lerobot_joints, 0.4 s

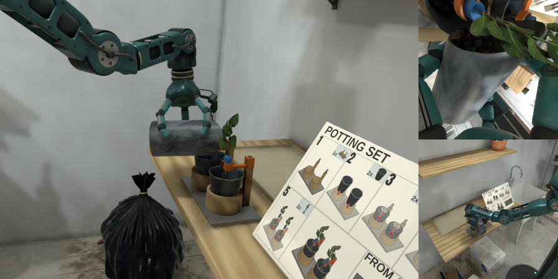R joints -8 48 53 -4 -95 140, 575 -11 1049, -35 -52 -78, -59 -52 62, 102, tips 0 -74 150, 46 27 153, -44 25 153. Torso joints 827. Base. Camera -69 -717 1367, 68 66 -32, 71 -70 7
{"j1.pos": -7.6, "j2.pos": 47.7, "j3.pos": 53.0, "j4.pos": -4.2, "j5.pos": -95.0, "j6.pos": 139.8, "grip.pos": 69, "thumb_x.pos": 0.0, "thumb_y.pos": -74.0, "thumb_z.pos": 150.2, "index_x.pos": 46.4, "index_y.pos": 26.8, "index_z.pos": 152.7, "middle_x.pos": -44.1, "middle_y.pos": 25.4, "middle_z.pos": 152.9, "t1.pos": 827.1, "forward.pos": 0.0, "left.pos": 0.0, "turn_left.pos": 0.0}

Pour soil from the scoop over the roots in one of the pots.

{"j1.pos": -7.5, "j2.pos": 47.6, "j3.pos": 53.8, "j4.pos": -3.8, "j5.pos": -95.8, "j6.pos": 139.9, "grip.pos": 59, "thumb_x.pos": 0.0, "thumb_y.pos": -47.4, "thumb_z.pos": 152.2, "index_x.pos": 33.8, "index_y.pos": 19.2, "index_z.pos": 151.2, "middle_x.pos": -33.8, "middle_y.pos": 19.1, "middle_z.pos": 151.3, "t1.pos": 827.3, "forward.pos": 0.0, "left.pos": 0.0, "turn_left.pos": 0.0}
